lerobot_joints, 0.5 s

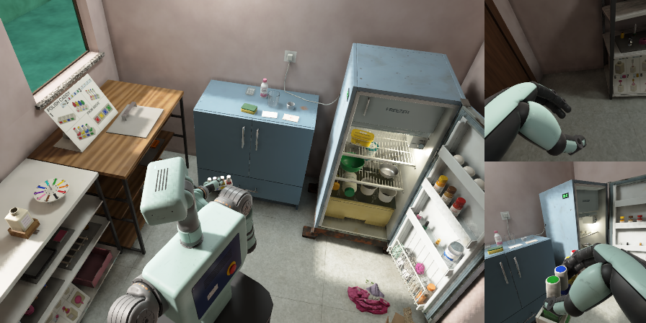R joints -4 12 3 127 75 127 -101, 317 -475 937, 53 -64 -55, -67 -72 18, 39, tips 13 13 105, 20 65 105, 5 64 105. L joints -24 18 0 70 22 0 49, 202 412 552, 35 -32 -88, -62 -79 4, 37, tips 13 -14 104, 17 -64 105, 4 -64 105. Torso joints 275. Base. Camera -411 446 2125, 39 -63 -67, -83 -55 3
{"right_j1.pos": -3.9, "right_j2.pos": 11.5, "right_j3.pos": 2.9, "right_j4.pos": 127.3, "right_j5.pos": 74.5, "right_j6.pos": 126.7, "right_j7.pos": -101.2, "right_grip.pos": 48, "right_thumb_x.pos": 13.2, "right_thumb_y.pos": 13.0, "right_thumb_z.pos": 104.7, "right_index_x.pos": 19.8, "right_index_y.pos": 65.3, "right_index_z.pos": 105.3, "right_middle_x.pos": 5.0, "right_middle_y.pos": 63.7, "right_middle_z.pos": 105.5, "left_j1.pos": -24.1, "left_j2.pos": 18.1, "left_j3.pos": 0.5, "left_j4.pos": 69.8, "left_j5.pos": 21.9, "left_j6.pos": -0.4, "left_j7.pos": 48.5, "left_grip.pos": 46, "left_thumb_x.pos": 12.8, "left_thumb_y.pos": -14.3, "left_thumb_z.pos": 104.2, "left_index_x.pos": 17.5, "left_index_y.pos": -64.1, "left_index_z.pos": 104.8, "left_middle_x.pos": 3.8, "left_middle_y.pos": -64.3, "left_middle_z.pos": 104.9, "t1.pos": 275.0, "forward.pos": 0.0, "left.pos": 0.0, "turn_left.pos": 0.0}

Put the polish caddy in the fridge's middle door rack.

{"right_j1.pos": -3.9, "right_j2.pos": 11.4, "right_j3.pos": 2.9, "right_j4.pos": 127.3, "right_j5.pos": 74.3, "right_j6.pos": 126.7, "right_j7.pos": -101.3, "right_grip.pos": 29, "right_thumb_x.pos": 14.5, "right_thumb_y.pos": 34.0, "right_thumb_z.pos": 100.7, "right_index_x.pos": 18.4, "right_index_y.pos": 55.3, "right_index_z.pos": 104.2, "right_middle_x.pos": 4.4, "right_middle_y.pos": 54.0, "right_middle_z.pos": 102.7, "left_j1.pos": -24.1, "left_j2.pos": 18.1, "left_j3.pos": 0.4, "left_j4.pos": 69.7, "left_j5.pos": 21.9, "left_j6.pos": -0.3, "left_j7.pos": 48.6, "left_grip.pos": 46, "left_thumb_x.pos": 12.8, "left_thumb_y.pos": -14.8, "left_thumb_z.pos": 104.1, "left_index_x.pos": 17.4, "left_index_y.pos": -63.8, "left_index_z.pos": 104.9, "left_middle_x.pos": 3.9, "left_middle_y.pos": -63.6, "left_middle_z.pos": 104.9, "t1.pos": 275.0, "forward.pos": 16.7, "left.pos": -14.3, "turn_left.pos": -2.9}
